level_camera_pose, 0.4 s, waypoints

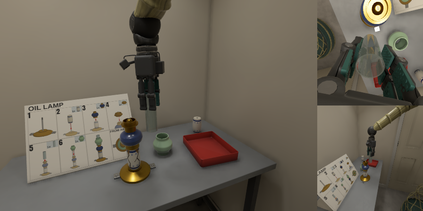R -35 136 470, -1 100 1, 24 0 97, 37. Base. Camera 422, -2 30 95, 100 5 0
R491534367499600501524500597037 B500500500

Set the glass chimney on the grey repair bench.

R505563365499600501524499597032
